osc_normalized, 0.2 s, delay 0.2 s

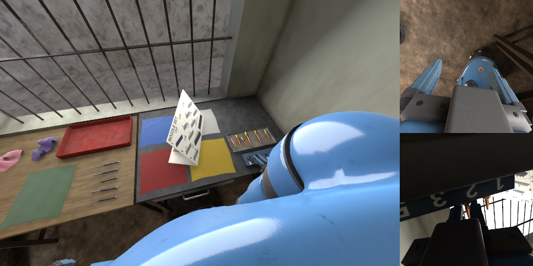R 284 -506 892, 98 13 -17, -13 99 0, 17. L 180 550 883, 0 0 -100, 71 -71 0, 94. Base. Head -25 54. Camera 97 -31 1661, 53 -24 -81, -41 -91 0

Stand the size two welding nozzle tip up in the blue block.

[0.000, 0.000, 0.000, 0.000, 0.000, 0.000, 0.32, 0.000, 0.000, 0.000, 0.000, 0.000, 0.000, -1.00, 0.000, 0.000, 0.000, 0.000, 0.000]
